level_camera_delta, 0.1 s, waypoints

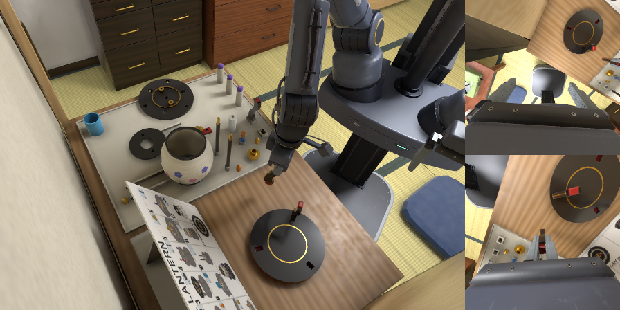R 169 719 477, 0 100 0, -41 0 -91, 11. L 445 522 333, 0 100 0, -83 0 55, 110. Base. Camera 861, 5 81 58, 100 -7 0

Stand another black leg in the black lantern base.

R484497407500465500489 L500500500 B500500500
